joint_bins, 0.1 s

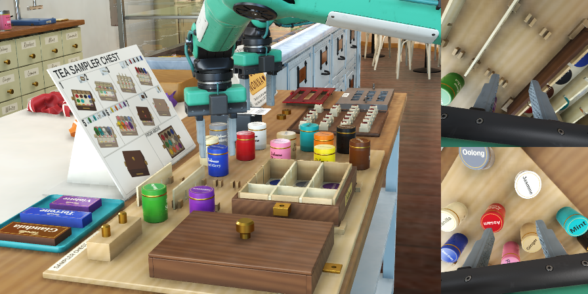R joints 95 49 -98 90 -87 85 -102, 643 -314 137, 0 1 -100, -61 -79 0, 61. L joints 103 14 -115 83 107 -70 1, 634 21 113, 0 -1 -100, -88 -47 1, 44. Torso joints 556. Base. Camera 231 1196 451, 31 -92 -26, -95 -31 -3

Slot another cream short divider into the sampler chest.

128 128 128 128 128 128 128 143 125 125 131 120 127 125 109 106 128 128 128 128
